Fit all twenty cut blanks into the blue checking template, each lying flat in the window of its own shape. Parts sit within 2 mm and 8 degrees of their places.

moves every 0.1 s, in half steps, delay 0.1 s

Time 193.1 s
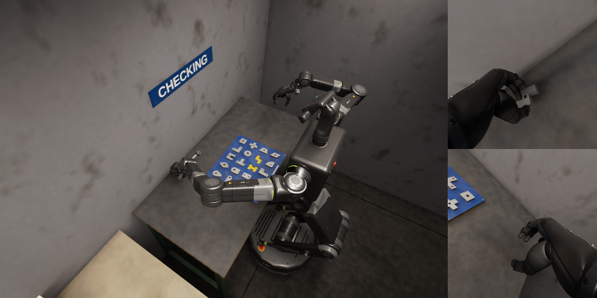C549 R583744556500600500408500538049t515515624i524579625m506578626r490541566l479539560e680711531 L431787451500600500583500444024t513473623i525425626m506443621r490460562l479460556e480704371

L628480536t506487497i497517497m500496502l500499498
L628482536t505491498i498515497m500495502r500499497l500499498e498486512
L626484535t504493499i498513498m500495502r500499497l500499498e499486524
L628484536t503496499i498512498l500499498e498490532
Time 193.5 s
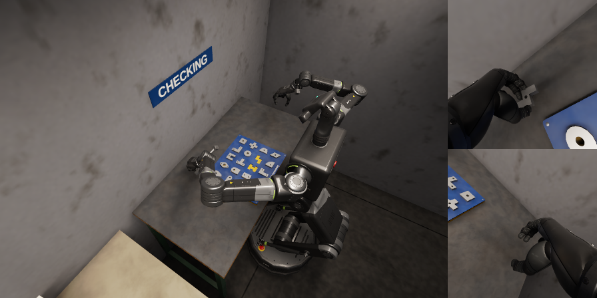C549 R583744556500600500408500538049t515515624i524579625m506578626r490541566l479539560e680711531 L452783456500600500583501444027t515474624i524425626m506440623r490460559l479459553e481702370

L626486535500498498500i498511498r500499498l500499498e498492544
L628486536i499510498m500499500e498494556
L626486535t501491499i499510498r499498499e499496568
L625488533t501488498i499511498m500501500e502498577
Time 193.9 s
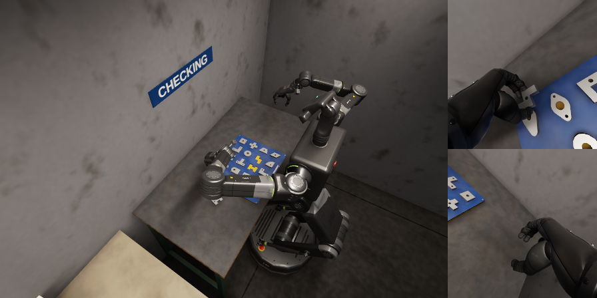C549 R583744556500600500408500538049t515515624i524579625m506578626r490541566l479539560e680711531 L480780463500600501584501445031t516478624i524428626m506437624r490458556l478458551e480700381

L629488534t502486497i498511497m500502499e506496590
L627490533i498512497e515498601
L626496535t502486497i498513497m500503499
L624504535498498500500
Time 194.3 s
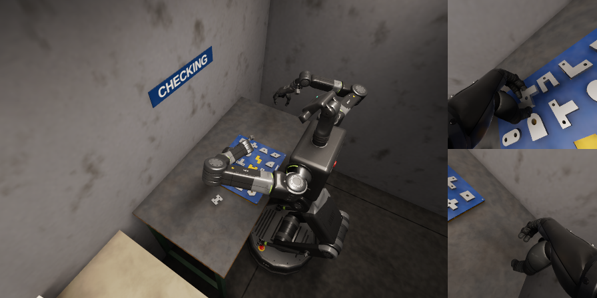C549 R583744556500600500408500538049t515515624i524579625m506578626r490541566l479539560e680712531 L505779470500600500584500445029t516477624i524427626m506438623r490457556l478458551e483700399

L625510533
L625512533e548528622
L615514532e552524610
L599516528e552528594
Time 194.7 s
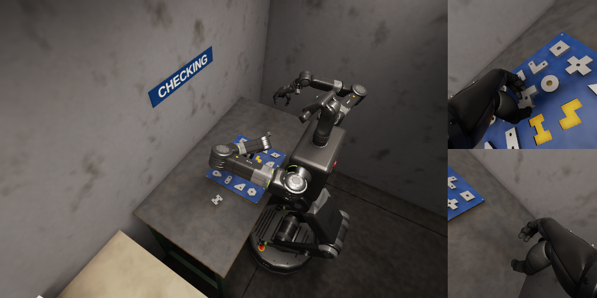C549 R583744556500600500408500538049t515515624i524579625m506578626r490541566l479539560e680711531 L529781476500600500584500446028t515477624i524427626m506440623r490457556l478458551e492705421

L570522518t503488498i499512498m500499501e538548562
L545526510e525562536
L520524505e509556511
L506520501t502490498m500499500e504540503
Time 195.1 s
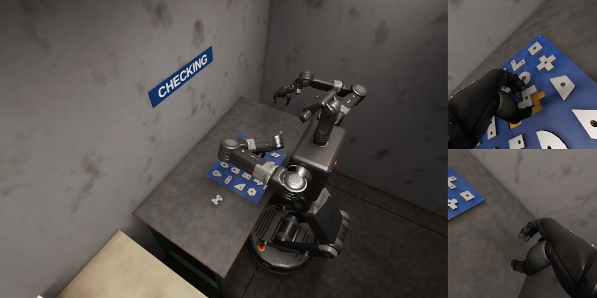C549 R583744556500600500408500538049t515515624i524579625m506578626r490541566l479539560e680711531 L542785480500600499584500446029t515477625i524427626m506439624r490457556l478458551e497715430

Lt502492499i499511498m500498500
Lt502493499i499510498
Lt502493499r500500501l501501501
Lm500499500
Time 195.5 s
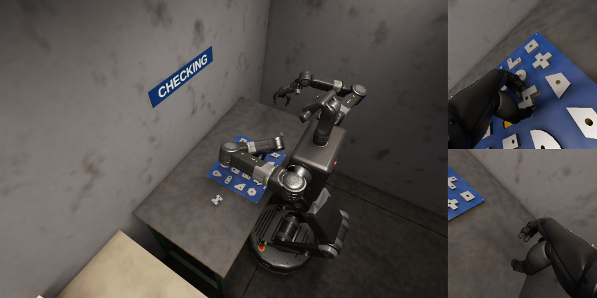C549 R583744556500600500408500538049t515515624i524579625m506578626r490541566l479539560e680711531 L542787480500600500584500446030t515478625i525428626m506438624r490457556l478458551e497717429

Lr500501502l501501502
L498498498
hold
L499498496t502491498
Lr500499499l500500499
Li498510498
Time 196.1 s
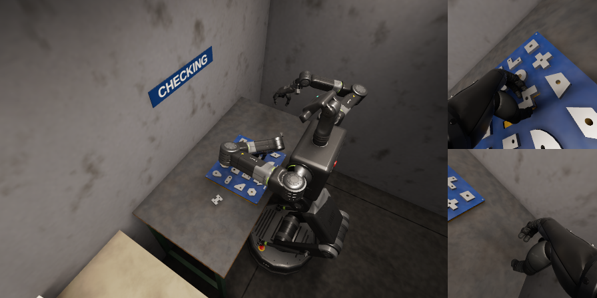C549 R583744556500600500408500538049t515515624i524579625m506578626r490541566l479539560e680711531 L542787480500600500584500446031t516478625i525428626m506437624r490458558l479459553e497717429

Lt502489498m500501500
Lt502487498i498511498m500502500r500500499l500499499
Li499512497
Re500514500 L498500498502496498500e498518500
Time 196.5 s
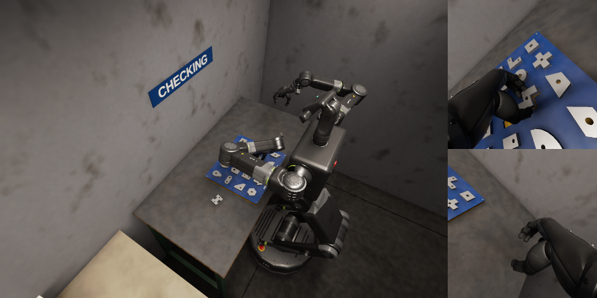C549 R583744556500600500408500538049t515515624i524579625m506578626r490541566l479539560e680711531 L542787479500600500584500446030t516478625i524428626m506438624r490457557l478459552e497717429

L501506496506490499500t502489498i499511498r500499499e498530500
L501510494506490497500t502490498m500499500
L501508496506494499500t502491498i498510498
L498508498t502493498i498509498m500498500
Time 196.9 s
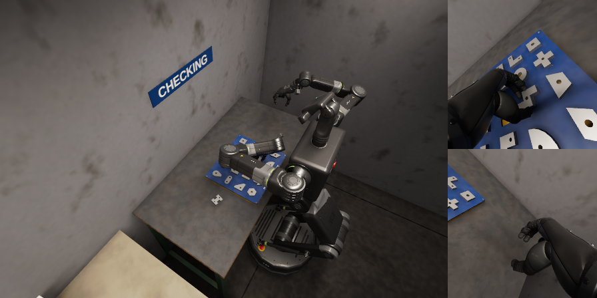C549 R583744556500600500408500538049t515515624i524579625m506578626r490541566l479539560e680713531 L543789479501600503587500450030t515478625i525428626m506438624r490457556l478458551e496722429

Lt502493499r500501501l501501501
Lr500501502l501501502
Lt502488498i499510498m500501500l501501501
Lt502485497i499511497m500503499r499500500
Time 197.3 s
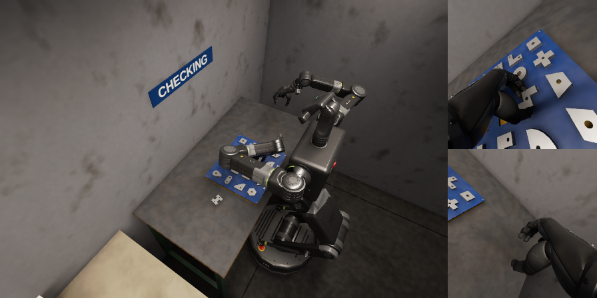C549 R583744556500600500408500538049t515515624i524579625m506578626r490541566l479539560e680713531 L543790479501600504587501451031t515479625i524428626m506437624r490458558l479459552e496722429

Lt502489498i499509498m500502499r500500499l500499499
Lt501497500i499503500m500499500l500499500
L498500500t500502500i499500500m500497501l500500501
L498498500t500502500i500499500m500496501l500501501
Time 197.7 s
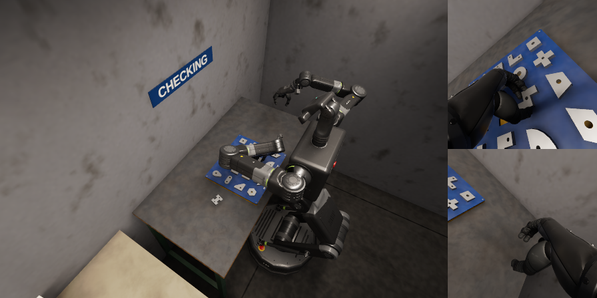C549 R583744556500600500408500538049t515515624i524579625m506578626r490541566l479539560e680713531 L543790479501600503587501450030t515478625i524428626m506439623r490458557l478459552e496722429

L500494498t500503500i500499500
L500482498t500503500i500498500m500497500
L497470496t500505500i500495499m500492500r500500502l501500501
L481460489500510500500t500509500i500491499m500485501r500501504l501501503
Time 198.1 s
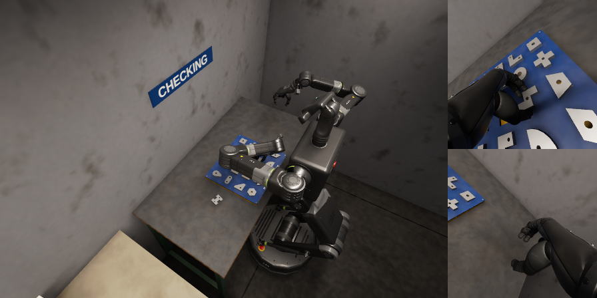C549 R583744556500600500408500538049t515515624i524579625m506578626r490541566l479539560e680713531 L543788479501600504587501450037t515482625i524425626m506434624r490458557l478459553e496721428

L461460479500522502500t500513500i500487499m500481501l501501504
L427464460500542502500t500514500i500487500m500481501l500501504
L399472440498558502500t500509499r500500502l500501504
L381486425498570502500r500500502l500500502e432442287
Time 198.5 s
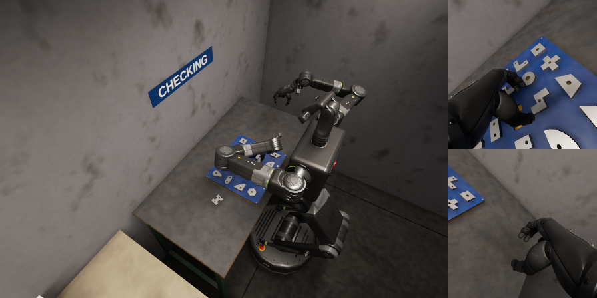C549 R583744556500600500408500538049t515515624i524579625m506578626r490541566l479539560e680713531 L533781474501600503576501435069t515496625i524411626m506413625r490459561l479461557e485712410

L380496417500576502500t500501500l500500502e460448271
L386504414500578500500r500500502e492450279
L397508413500576500500r500500502e517448313
L417506426500564500500e526452364
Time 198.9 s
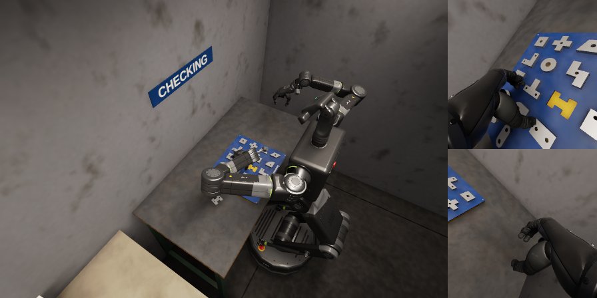C549 R583744556500600500408500538049t515515624i524579625m506578626r490541566l479539560e680713531 L514781461500600501542501409074t515498624i524409626m506409625r490459563l478461559e480704378

L440504439500550500500r500501501l501500500e527452421
L454504449500542500500r500501501e524446459
L456502452500540500500e524424489
L461502456500534502500e519440494
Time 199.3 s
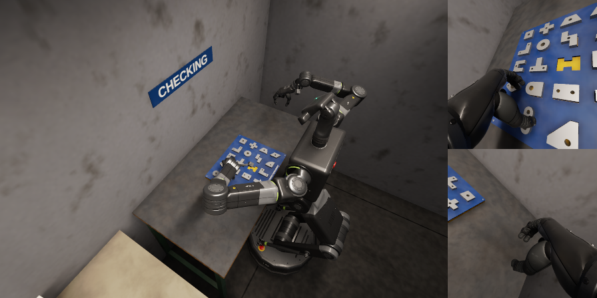C549 R583744556500600500408500538049t515515624i524579625m506578626r490541566l479539560e680713531 L500782448501600501503501400074t515498625i524409626m506409625r490460565l479461560e485691358

L465504461500528502500r500500501e511486475
L475504464500524500500e507534450
L479504465500524500500e506558438
L479504465500526500500e508562443
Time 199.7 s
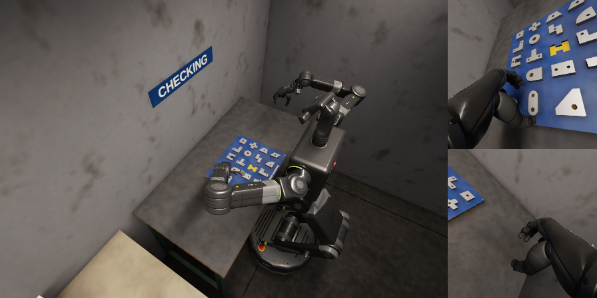C549 R583744556500600500408500538049t515515624i524579625m506578626r490541566l479539560e680713531 L494782442500600501487501401074t515498625i524409626m506409625r490460566l479461560e487690353

Re500502500 L479502465500526500500e511558449
L476504456500530500500e515558452
Re498506502 L465508429498546502500e522564444
L455510403498562502500e525554447
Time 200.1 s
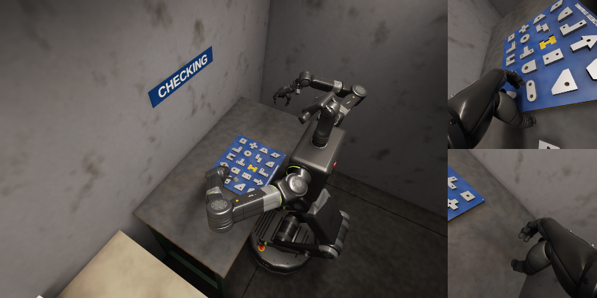C549 R583744556500600500408500538049t515515624i524579625m506578626r490541566l479539560e680713531 L489783433500600501467501406074t515498625i524409626m506409625r490460566l479461560e490705340

L454514393500566500500e519536466
L461518404500560498500e511516481
L471524430500546500500
L484528457498530500500
